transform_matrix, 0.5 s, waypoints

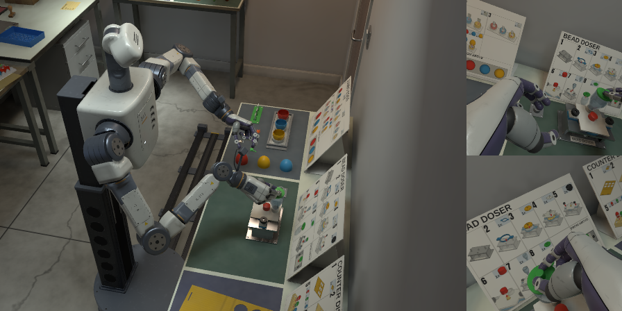R 598 -15 192, 59 57 -57, 71 -70 3, 4, tips 16 32 124, 16 58 126, 6 45 63, -10 43 56, -22 42 51. L 448 199 211, 29 -76 -59, -93 -36 0, 41, tips 15 -19 124, 24 -74 126, 7 -75 125, -10 -40 66, -21 -39 60. Base. Camera 667 -1271 1405, -14 75 -64, 98 19 2
right matrix: 0.385 0.709 0.591 0.598 0.420 -0.705 0.572 -0.015 0.822 0.028 -0.569 0.192; gripper: 0.004; thumb: 0.016 0.032 0.124; index: 0.016 0.058 0.126; middle: 0.006 0.045 0.063; ring: -0.010 0.043 0.056; little: -0.022 0.042 0.051
left matrix: 0.213 -0.933 0.291 0.448 -0.545 -0.361 -0.757 0.199 0.811 0.003 -0.586 0.211; gripper: 0.041; thumb: 0.015 -0.019 0.124; index: 0.024 -0.074 0.126; middle: 0.007 -0.075 0.125; ring: -0.010 -0.040 0.066; little: -0.021 -0.039 0.060
base: 0.000 0.000 0.000

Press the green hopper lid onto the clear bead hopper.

right matrix: 0.384 0.709 0.591 0.598 0.421 -0.704 0.572 -0.015 0.822 0.029 -0.569 0.185; gripper: 0.000; thumb: 0.016 0.042 0.121; index: 0.017 0.049 0.122
left matrix: 0.214 -0.933 0.291 0.448 -0.545 -0.361 -0.757 0.199 0.811 0.003 -0.586 0.211; thumb: 0.015 -0.019 0.125; middle: 0.006 -0.075 0.125; ring: -0.010 -0.041 0.066; little: -0.021 -0.039 0.059
